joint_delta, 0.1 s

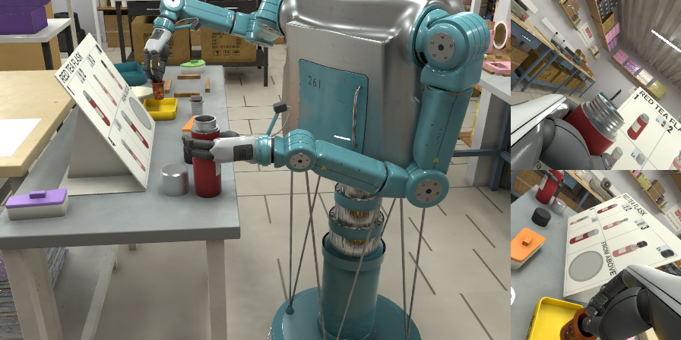R joints 129 133 -99 102 105 -83 -53, 229 -586 116, 6 3 -100, 91 40 7, 0, tips 15 40 124, 21 53 125, 3 52 125. L joints 4 -1 -38 115 12 -24 75, 424 -121 119, 17 -98 -1, -98 -17 0, 19, tips 15 -32 123, 20 -72 123, 4 -59 123. Torso joints 280. Base. Camera 1007 736 537, -59 -68 -43, -75 66 0

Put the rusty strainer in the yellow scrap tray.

R499499496500494508502500t503529485i498481491m501490495 L500500500500500499500485t500478493i500507499m501509497
